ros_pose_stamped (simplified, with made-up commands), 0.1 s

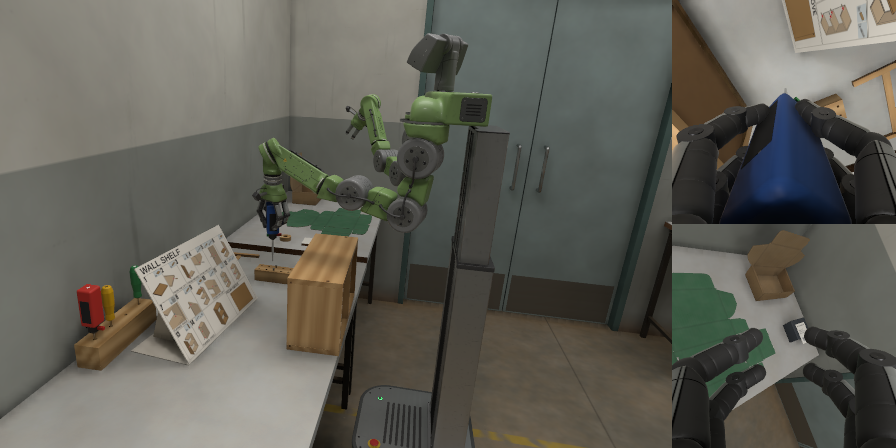R 426 -790 537, 40 -71 -57, -35 -70 62, 35, tips 19 -25 146, 18 26 147, -18 25 147, -18 -25 146. L 558 64 287, 1 -9 -100, 91 -41 5, 19, tips 24 16 144, 18 -19 145, -18 -14 144, -18 16 144. Base. Camera 94 1440 755, 17 -94 -30, -98 -19 5
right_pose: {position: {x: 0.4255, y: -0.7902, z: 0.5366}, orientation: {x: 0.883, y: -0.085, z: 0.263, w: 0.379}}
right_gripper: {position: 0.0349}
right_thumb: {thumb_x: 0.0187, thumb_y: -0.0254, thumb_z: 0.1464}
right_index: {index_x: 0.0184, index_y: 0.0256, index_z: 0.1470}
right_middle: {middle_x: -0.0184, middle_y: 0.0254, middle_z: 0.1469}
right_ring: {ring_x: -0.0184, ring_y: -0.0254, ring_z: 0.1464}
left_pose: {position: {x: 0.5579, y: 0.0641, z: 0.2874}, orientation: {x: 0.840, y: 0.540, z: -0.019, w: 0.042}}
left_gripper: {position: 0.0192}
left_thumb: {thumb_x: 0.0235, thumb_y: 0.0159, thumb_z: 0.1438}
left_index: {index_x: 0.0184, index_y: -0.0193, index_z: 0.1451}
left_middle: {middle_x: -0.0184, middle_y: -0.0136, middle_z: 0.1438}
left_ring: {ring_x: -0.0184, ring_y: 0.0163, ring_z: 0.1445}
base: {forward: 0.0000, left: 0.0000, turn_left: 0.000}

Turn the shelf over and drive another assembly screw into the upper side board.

right_pose: {position: {x: 0.4252, y: -0.7899, z: 0.5368}, orientation: {x: 0.883, y: -0.084, z: 0.263, w: 0.379}}
right_gripper: {position: 0.0352}
right_thumb: {thumb_x: 0.0186, thumb_y: -0.0260, thumb_z: 0.1464}
right_index: {index_x: 0.0184, index_y: 0.0260, index_z: 0.1469}
right_middle: {middle_x: -0.0184, middle_y: 0.0257, middle_z: 0.1468}
right_ring: {ring_x: -0.0184, ring_y: -0.0253, ring_z: 0.1464}
left_pose: {position: {x: 0.5587, y: 0.0332, z: 0.2795}, orientation: {x: 0.857, y: 0.514, z: -0.015, w: 0.040}}
left_gripper: {position: 0.0042}
left_thumb: {thumb_x: 0.0196, thumb_y: -0.0152, thumb_z: 0.1248}
left_index: {index_x: 0.0134, index_y: 0.0267, index_z: 0.1159}
left_middle: {middle_x: -0.0224, middle_y: 0.0294, middle_z: 0.1048}
left_ring: {ring_x: -0.0234, ring_y: -0.0267, ring_z: 0.1164}
base: {forward: -0.0002, left: 0.0000, turn_left: 0.000}
